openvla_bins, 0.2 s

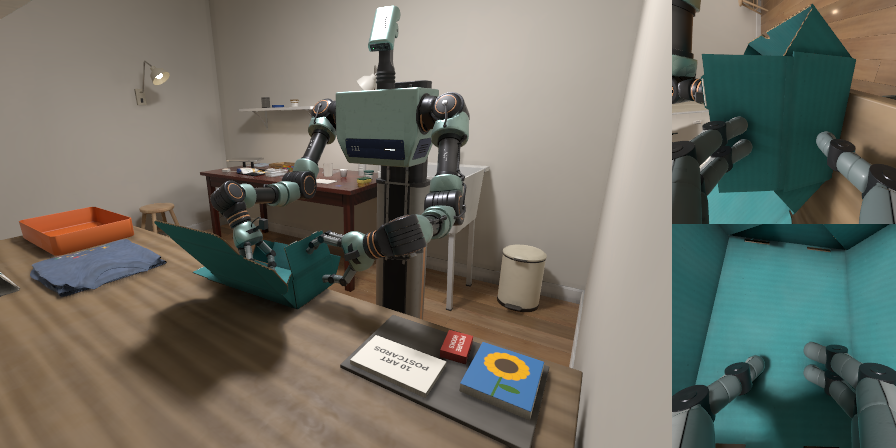R -188 133 973, 47 88 -7, -45 16 -88, 35, tips 0 -27 145, 12 26 146, -12 26 146. L -35 94 865, -75 30 59, 40 92 3, 62, tips 0 39 146, 12 -41 147, -12 -38 147. Base. Camera 1230, -2 -96 -29

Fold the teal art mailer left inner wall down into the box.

128 128 128 128 128 128 93 128 128 128 128 128 128 128 129 129 112 127 139 117 133 113 124 128 128 128 128 129 128 128 128 128 128 128 128
